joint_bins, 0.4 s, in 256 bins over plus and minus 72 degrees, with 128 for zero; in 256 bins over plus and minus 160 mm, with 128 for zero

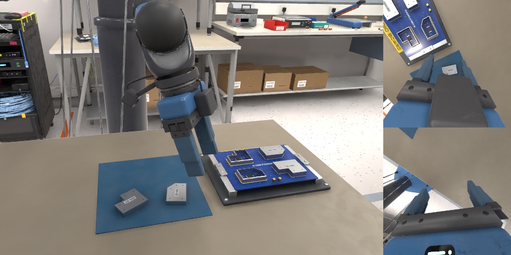R joints -33 29 88 0 -113 131, 521 68 1083, 5 4 -100, 99 -14 5, 94. L joints 26 9 88 -17 -87 59, 457 473 933, 2 34 -94, 100 -7 0, 63. Torso joints 831. Base. Camera 874 574 1203, -86 -25 -44, -29 96 3

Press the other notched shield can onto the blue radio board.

128 128 128 128 128 128 255 111 128 124 132 137 113 170 128 128 128 128
